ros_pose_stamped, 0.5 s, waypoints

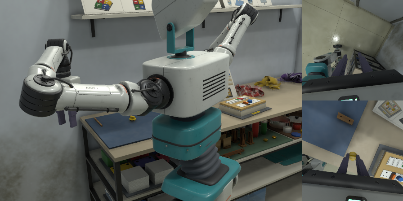R 229 -526 115, 0 1 -100, -15 -99 -1, 27. L 330 329 255, 0 0 -100, 99 12 0, 44. Base. Camera -503 893 634, 60 -74 -31, -79 -62 -4
right_pose: {position: {x: 0.2293, y: -0.5262, z: 0.1146}, orientation: {x: -0.997, y: 0.076, z: -0.002, w: 0.003}}
right_gripper: {position: 0.0268}
left_pose: {position: {x: 0.3303, y: 0.3294, z: 0.2552}, orientation: {x: 0.662, y: 0.750, z: -0.002, w: 0.001}}
left_gripper: {position: 0.0444}
base: {forward: 0.0000, left: 0.0000, turn_left: 0.000}

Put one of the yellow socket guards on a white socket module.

right_pose: {position: {x: 0.1614, y: -0.6278, z: 0.1153}, orientation: {x: -0.855, y: 0.519, z: -0.001, w: -0.001}}
right_gripper: {position: 0.0000}
left_pose: {position: {x: 0.3307, y: 0.3295, z: 0.2551}, orientation: {x: 0.662, y: 0.750, z: -0.001, w: 0.001}}
